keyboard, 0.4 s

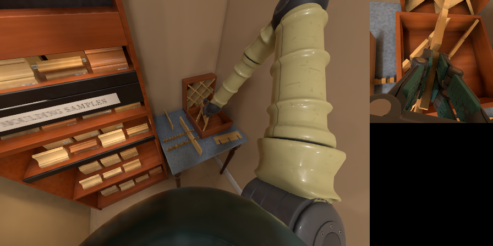R 163 652 741, -6 76 65, 100 1 9, 10. Base. Head -25 46. Camera 1690, 0 72 69, 100 0 0

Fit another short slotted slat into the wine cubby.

> d89 f10 w17 i2 e16 x10
